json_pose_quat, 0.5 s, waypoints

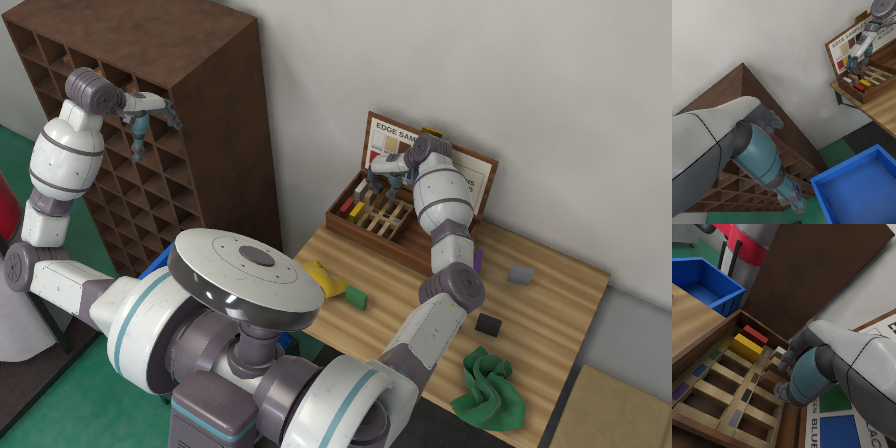R 877 159 90, 5 7 -100, 0 100 7, 22, tips 21 37 153, 29 79 155, 6 79 155. L 481 610 391, 0 0 -100, -100 0 0, 119, tips 21 14 152, 30 -130 154, 6 -130 154. Base. Camera -326 -427 1524, 54 34 -77, 52 -85 -1
{"right": {"position": [0.877, 0.159, 0.090], "rotation": [0.023, 0.000, 0.999, 0.034], "gripper": 0.022, "thumb": [0.021, 0.037, 0.153], "index": [0.029, 0.079, 0.155], "middle": [0.006, 0.079, 0.155]}, "left": {"position": [0.481, 0.610, 0.391], "rotation": [0.000, -0.707, 0.707, -0.001], "gripper": 0.119, "thumb": [0.021, 0.014, 0.152], "index": [0.030, -0.130, 0.154], "middle": [0.006, -0.130, 0.154]}, "base": [0.000, 0.000, 0.000]}

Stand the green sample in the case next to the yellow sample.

{"right": {"position": [0.847, 0.149, 0.139], "rotation": [0.021, 0.086, 0.996, 0.031]}, "left": {"position": [0.481, 0.609, 0.391]}}
